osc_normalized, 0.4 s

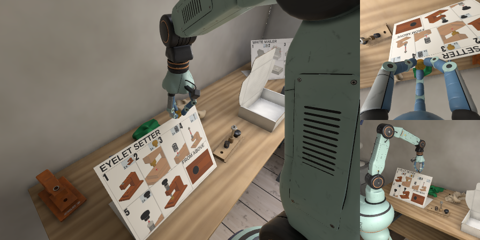R 418 -135 1133, 0 0 -100, 71 70 0, 18, tips 0 -16 146, 15 9 146, -15 8 146. Base. Camera 78 218 1503, 53 -56 -64, -72 -69 1

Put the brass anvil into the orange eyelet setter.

[0.285, 0.507, 0.047, -0.012, 0.010, -0.026, 0.95, 0.000, 0.000, 0.000, 0.000, 0.000, 0.000, 0.000, 0.000, 0.000, 0.000, 0.000, 0.000]
